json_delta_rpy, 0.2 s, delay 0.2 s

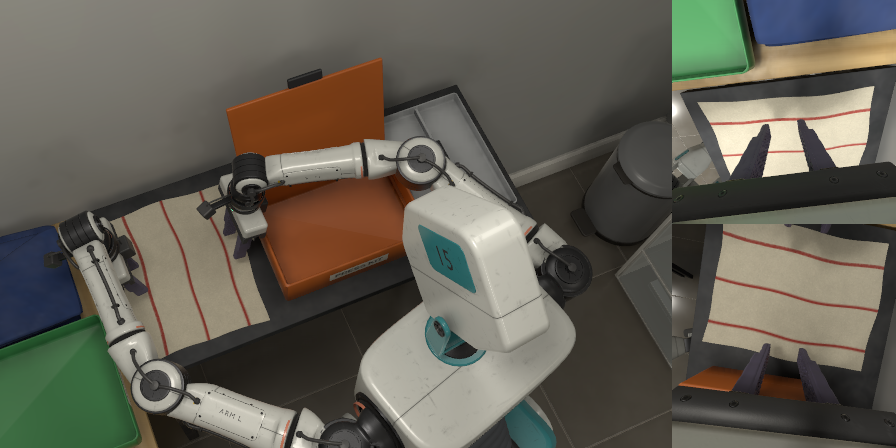R 538 117 67, 5 18 -98, 97 -25 0, 45. L 595 317 66, -6 -18 -98, 97 -25 -1, 45. Base. Camera -89 434 1636, 31 -29 -91, -63 -78 4

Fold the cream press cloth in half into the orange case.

{"right": {"position": {"x": -0.1, "y": -0.3, "z": -0.6}}, "left": {"position": {"x": 0.1, "y": 0.9, "z": -0.3}, "rotation": {"roll": 0.2, "pitch": 0.1, "yaw": -0.2}}}
